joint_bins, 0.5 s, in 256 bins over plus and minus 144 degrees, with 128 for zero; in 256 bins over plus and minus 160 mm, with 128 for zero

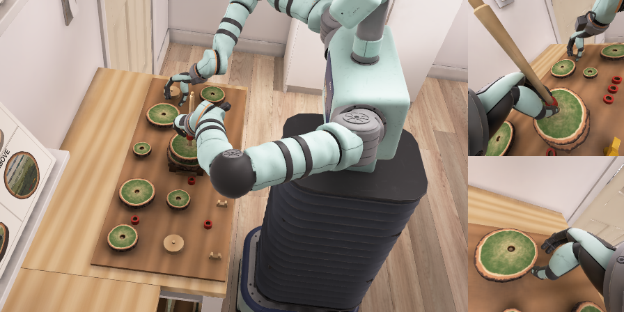R joints 85 60 -102 112 51 -72 156, 536 -192 54, 18 29 -94, 84 -54 0, 38, tips 13 14 104, 20 64 105, 5 65 105. L joints 90 57 -93 118 64 -43 93, 455 32 126, -17 -31 -94, -90 43 2, 19, tips 13 -23 105, 18 -55 105, 3 -54 105. Torso joints 242. Base. Camera 347 1019 1083, -2 -69 -72, -99 -8 10

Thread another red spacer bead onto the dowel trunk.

128 128 128 128 128 128 128 119 128 128 128 128 128 128 128 128 128 125 127 128 127 124 128 129 53 128 128 128 128 128 128 128 128 128 128 128 128 128
